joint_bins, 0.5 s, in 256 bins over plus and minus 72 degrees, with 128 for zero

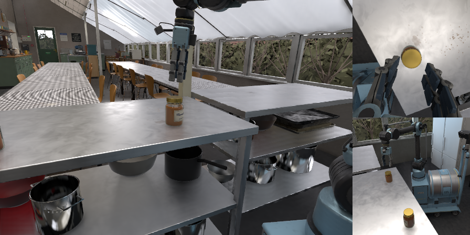R joints -55 1 89 0 84 162, 594 468 190, 6 9 -99, 96 -29 3, 56. Camera -184 570 277, 95 -12 -30, -12 -99 2

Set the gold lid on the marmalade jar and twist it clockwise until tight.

128 111 120 128 106 128 255
